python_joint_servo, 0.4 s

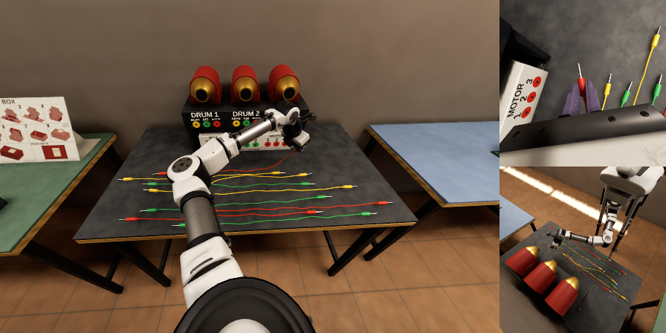R joints -27 85 79 88 -85 -71 -1, 838 -255 912, 24 -43 -87, -86 -51 1, 12. Torso joints 586. Base. Head -4 44. Camera 252 -5 1382, 72 -5 -69, -6 -100 0
arm.servo_j([-0.464, 1.486, 1.378, 1.529, -1.480, -1.244, -0.010])
arm.gripper.move(0.012)
torso.move(0.586)
base.move(0.000, 0.000, 0.000)
head.move(-0.063, 0.765)

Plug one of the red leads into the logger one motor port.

arm.servo_j([-0.578, 1.531, 1.405, 1.677, -1.365, -1.265, -0.388])
arm.gripper.move(0.000)
torso.move(0.583)
